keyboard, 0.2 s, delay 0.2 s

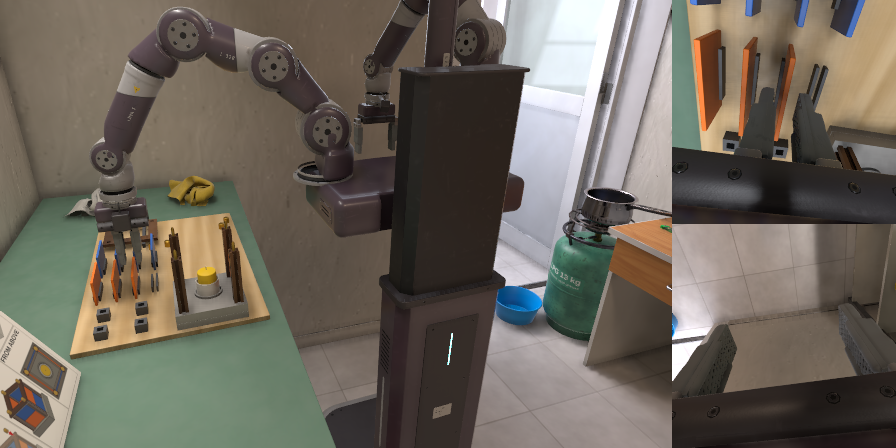R 115 349 1320, 0 100 0, -94 0 -34, 94. L -436 475 882, 0 100 0, 94 0 34, 20. Base. Camera 563, 0 41 91, 100 -1 0

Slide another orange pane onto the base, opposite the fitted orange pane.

L> f10
